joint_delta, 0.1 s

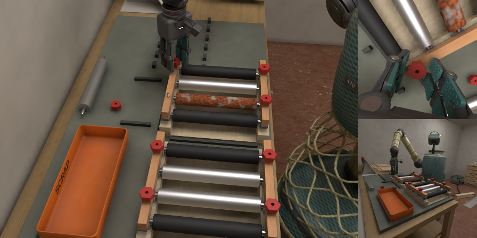R joints 155 25 19 114 -38 -54 107, 657 -222 129, 0 0 -100, 96 28 1, 38. Torso joints 432. Base. Camera 977 692 814, -25 -68 -69, -94 34 0

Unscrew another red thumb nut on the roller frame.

R509474476499534517585500 B500500500
